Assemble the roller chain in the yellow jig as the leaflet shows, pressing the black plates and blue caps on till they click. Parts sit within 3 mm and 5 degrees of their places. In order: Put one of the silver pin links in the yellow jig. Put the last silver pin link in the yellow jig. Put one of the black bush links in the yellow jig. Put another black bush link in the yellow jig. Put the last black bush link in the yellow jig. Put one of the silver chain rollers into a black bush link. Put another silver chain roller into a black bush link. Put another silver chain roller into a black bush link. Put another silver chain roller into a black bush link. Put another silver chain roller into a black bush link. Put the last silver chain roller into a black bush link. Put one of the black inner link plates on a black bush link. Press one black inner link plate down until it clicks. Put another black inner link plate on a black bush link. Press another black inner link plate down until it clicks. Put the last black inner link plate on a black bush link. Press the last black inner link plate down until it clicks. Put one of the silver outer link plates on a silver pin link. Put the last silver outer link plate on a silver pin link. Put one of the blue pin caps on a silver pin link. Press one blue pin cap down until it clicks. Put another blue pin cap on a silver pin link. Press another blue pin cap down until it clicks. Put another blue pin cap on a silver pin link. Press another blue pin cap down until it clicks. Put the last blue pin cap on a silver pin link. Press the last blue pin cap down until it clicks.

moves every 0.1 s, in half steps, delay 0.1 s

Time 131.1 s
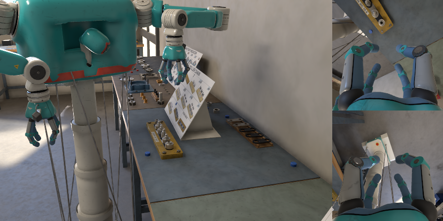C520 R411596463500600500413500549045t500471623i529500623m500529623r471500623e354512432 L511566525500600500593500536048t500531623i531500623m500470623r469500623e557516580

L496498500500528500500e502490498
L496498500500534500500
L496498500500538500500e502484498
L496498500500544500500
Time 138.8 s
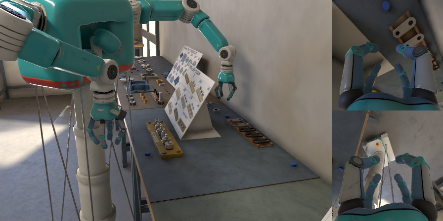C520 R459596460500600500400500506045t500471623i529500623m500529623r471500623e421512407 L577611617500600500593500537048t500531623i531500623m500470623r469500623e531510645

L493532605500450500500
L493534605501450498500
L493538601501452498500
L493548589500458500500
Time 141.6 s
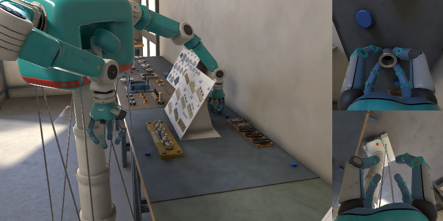C520 R459596461500600500400500506045t500471623i529500623m500529623r471500623e421512407 L574643655500600500554500584030t500522623i522500622m500478622r478500623e524538647

Lt500485493
Lt500486493i479500489r521500489
hold
Lm500521489
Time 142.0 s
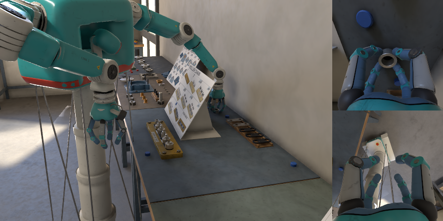C520 R459596461500600500400500506045t500471623i529500623m500529623r471500623e421512407 L574643655500600500554500584029t500521622i521500622m500479622r479500622e524538647

L500492500
L500468500
L499440497
L500418479500504500500
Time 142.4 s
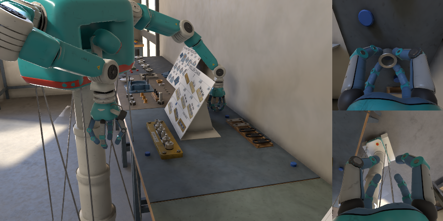C520 R459596461500600500400500506045t500471623i529500623m500529623r471500623e421512407 L575639655500600500554500584029t500521622i521500622m500479622r479500622e524535648

L500412454499508502500
L501432426499512502500
L501460405502516501500
L503482393500518500500
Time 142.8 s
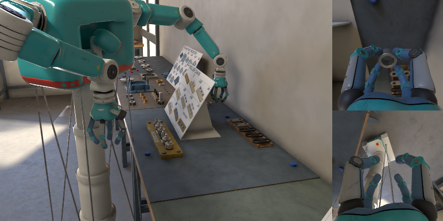C520 R459596461500600500400500506045t500471623i529500623m500529623r471500623e421512407 L575623642500600500560500580029t500521622i521500622m500479622r479500622e525518652

L503494388499518502500e531494451
L503498388499518502500e532500445
L503496388500518500500
L502498392500518500500
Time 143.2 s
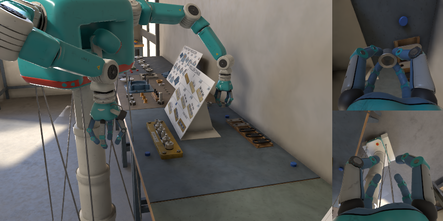C520 R459596461500600500400500506045t500471623i529500623m500529623r471500623e422512407 L576622618499600500570500571029t500521622i521500622m500479622r479500622e532516642

L503496388498518499500
L503498390498518499500
L503496388500518500500
L503496390500518500500
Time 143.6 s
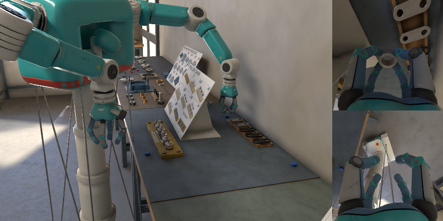C520 R459596461500600500400500506045t500471623i529500623m500529623r471500623e421512407 L577622594500600500579500561029t500521622i521500622m500479622r479500622e537518629

L501496389500518500500
L495492391500520500500
L487484393498520499500
L474474400499520497500
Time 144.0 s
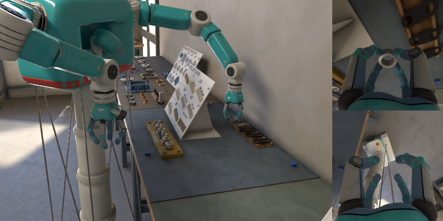C520 R459596460500600500400500506045t500471623i529500623m500529623r471500623e421512407 L578622569499600500587501549029t500521622i521500622m500479622r479500622e540522613

L460462406501520498500
L444452418500520500500
L435444431499520502500
L428438440500520500500
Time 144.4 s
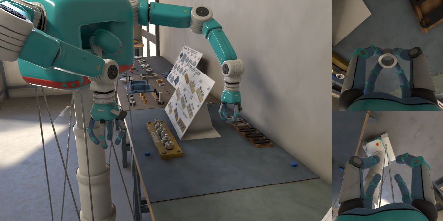C520 R459596460500600500400500506045t500471623i529500623m500529623r471500623e421512407 L568613549500600500594500535029t500521622i521500622m500479622r479500622e541518602

L423436449500518500500e501444478
L419438456500518500500
L413440464499520502500
L405456490499524502500
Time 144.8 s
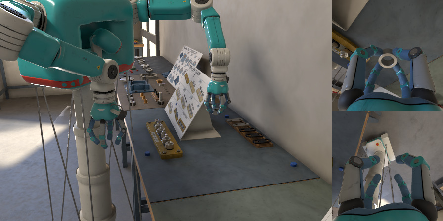C520 R459596460500600500400500506045t500471623i529500623m500529623r471500623e422512407 L551600538501600500598499521029t500521622i521500622m500479622r479500622e541506597

L402472518500526500500
L410496549500524500500
L421516571499522502500
L431530581501520503500e502506542
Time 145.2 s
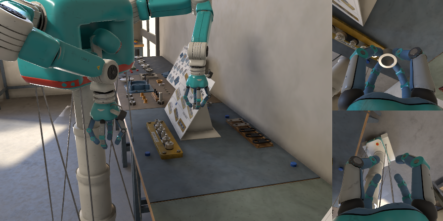C520 R459596460500600500400500506045t500471623i529500623m500529623r471500623e422512407 L532597543501600500600499502029t500521622i521500622m500479622r479500622e541500599

L438536585502520501500e501514539
L439536588500518500500e501518544
L440534586499518502500
L439536588501518503500
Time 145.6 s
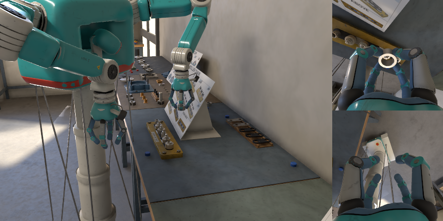C520 R459596460500600500400500506045t500471623i529500623m500529623r471500623e421512407 L518605562500600500599500488029t500521622i521500622m500479622r479500622e541502608

L441538589502518501500
L442536587500518500500
L440536586500518500500e481560574
L440538586500518500500e469568590
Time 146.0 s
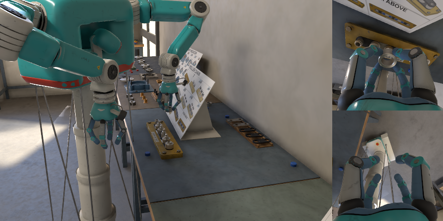C520 R459596460500600500400500506045t500471623i529500623m500529623r471500623e422512407 L505614581500600500597500474029t500521622i521500622m500479622r479500622e540511621

L442538582500518500500e459568594
L456538565500514500500e462554570
L471534541498510499500e469540549
L485522519e480526528
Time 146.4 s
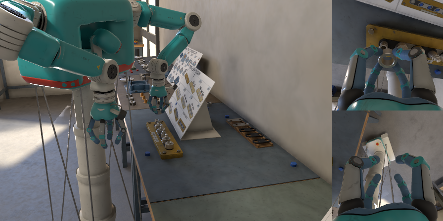C520 R459596461500600500400500506045t500471623i529500623m500529623r471500623e422512407 L494623596500600500593500463029t500521622i521500622m500479622r479500622e532525639

Le493510510
hold
hold
L500512500
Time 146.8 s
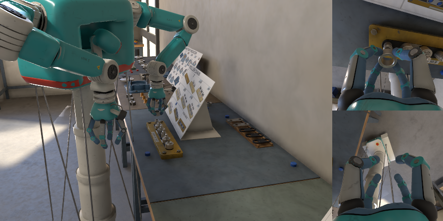C520 R459596461500600500400500506045t500471623i529500623m500529623r471500623e422512407 L493625598500600500593500462029t500521622i521500622m500479622r479500622e529528643

L498526499
L498534499
L500536500
L497536501
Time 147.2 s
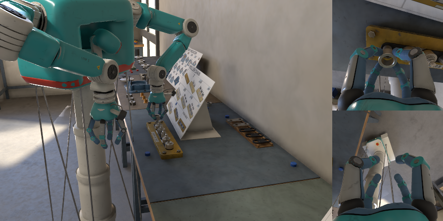C520 R459596461500600500400500506045t500471623i529500623m500529623r471500623e422512407 L493631597500600500593500462029t500521622i521500622m500479622r479500622e529532642

L497532501e499524486
L499518502
L500504500
hold
